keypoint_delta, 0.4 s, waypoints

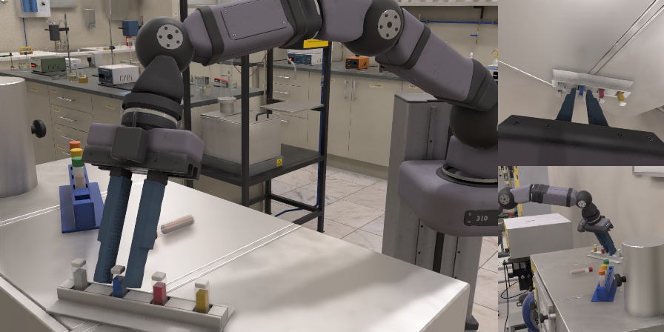R -144 284 517, -15 87 -47, 95 1 -30, 25. Camera 327, 0 29 96, 100 0 0

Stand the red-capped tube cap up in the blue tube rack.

R504475518500505511495498497
